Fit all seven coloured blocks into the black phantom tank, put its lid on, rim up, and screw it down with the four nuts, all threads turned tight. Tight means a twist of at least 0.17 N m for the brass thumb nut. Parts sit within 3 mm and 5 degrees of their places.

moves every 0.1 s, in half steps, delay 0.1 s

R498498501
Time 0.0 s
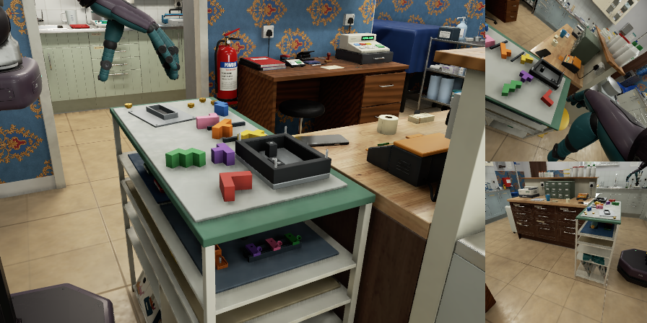C523 R453538437500600500594500534096t515488623i521606624m504606625r487607622l472604602e373443476

hold
Ri501500500r500489501l500498501
Ri502500500m501500500r500458494l502476507
Ri502500500m502500500r502437467l506446496
Rm502500500r503449447l507439468
Rr502477457l505461455
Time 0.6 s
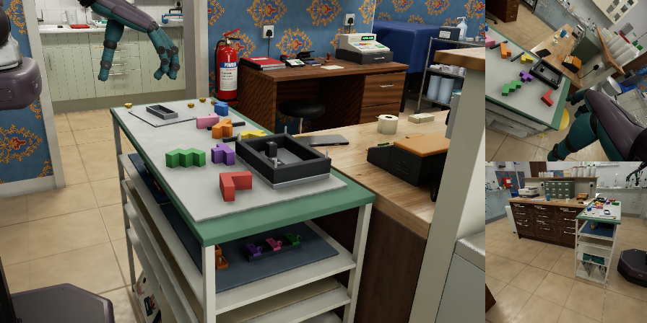C523 R453538437500600500594500534096t515488623i523605624m505606625r488550603l476563606e373443476

Rl501488464
R498500501r500500496l500500486
Rr500500498l501500497
R498504501r500500498l501500498
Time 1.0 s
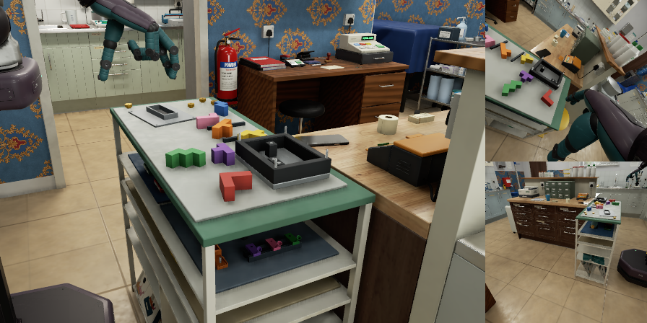C523 R453538437500600500594500534096t515488623i523606624m506606625r490540571l478538563e373443476

R498512501r500500498e500512500
R498524501r500500498e500526500
R498536501r500500498l500501499e498540501
R498548501e500548500
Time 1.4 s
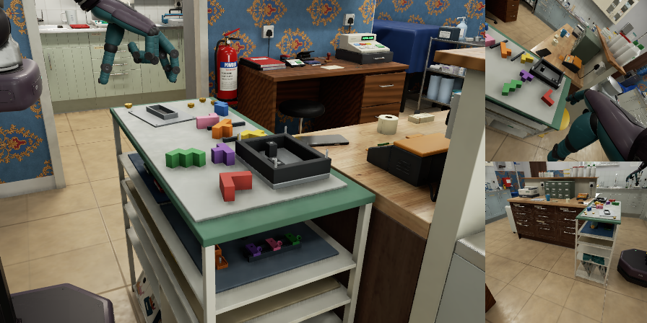C523 R453541437500600500594500534096t515488623i523606624m506606625r490540568l479538561e373447476

R498560501r500500498l500501499e503552496
R498560501e503552496
R498554501e501552497
R497550499e500552500
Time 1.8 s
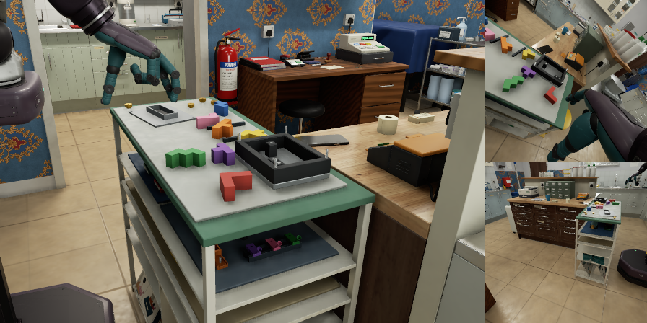C523 R453551437500600500594500534096t515488623i523606624m506606625r490540566l479539560e373456476

R497550499r500501500e500552500
R498550501e500552500
R498550501e500552500
R498550501e500552500
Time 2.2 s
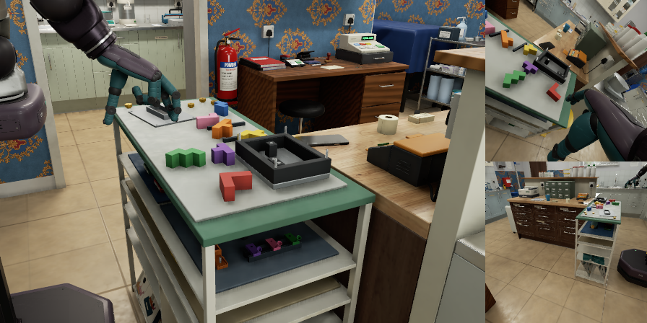C523 R453560437500600500594500534096t515488623i523606624m506606625r490540566l479539560e373465476

R498550501e500552500
R498548501e500552500
R498550501e500552500
R498550501e500552500
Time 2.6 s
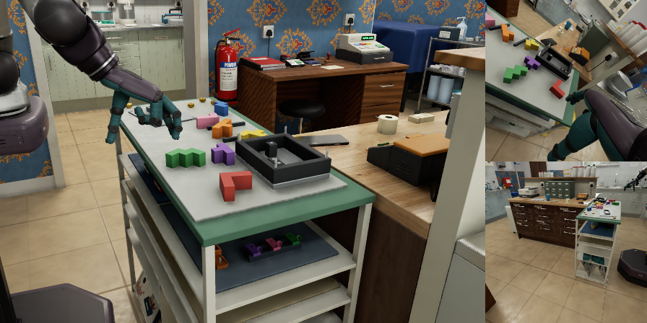C523 R453569437500600500594500534096t515488623i523606624m506606625r490540566l479539560e373475476

R498550501e500552500
R498550501e500552500
R498546501e499550503
R498538501e498548505
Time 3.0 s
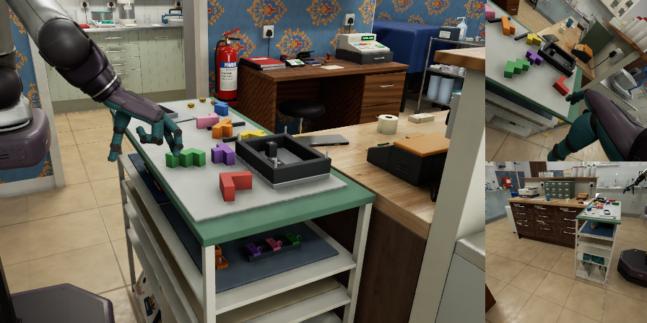C523 R453578437500600500594500534096t515488623i523606624m506606625r490540566l479539560e373484476

R498524501e497534504
Re497518504
hold
hold
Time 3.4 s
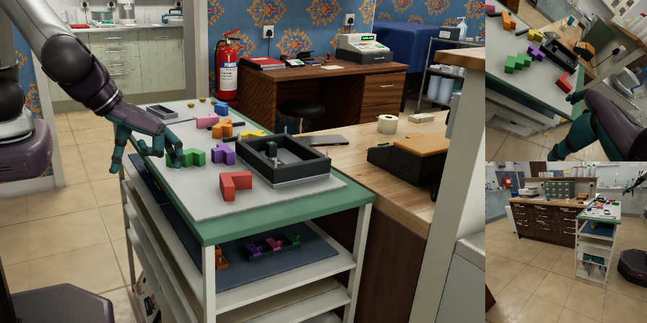C523 R453582437500600500594500534096t515488623i523606624m506606625r490540566l479539560e373488477

hold
R506500540500496500500t500509501i500488501m500491500
R512500580500492500500t500512501i500485501m500488500
R517498623500490500500t500513501i501487500m500488500
